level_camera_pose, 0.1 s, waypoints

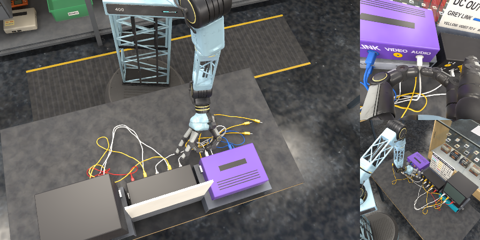R 182 1246 412, 12 62 -78, -95 -16 -26, 1, tips 0 -14 156, 30 113 166, 0 10 159, -30 116 164. Base. Camera 1374, 5 91 41, 100 -6 0
R546811353512562422405484474001t500500500i500500500m500500500r500500500 B500500500

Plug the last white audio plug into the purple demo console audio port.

R545811354511561422405484474000t500506498i500499501m500489495r500489508
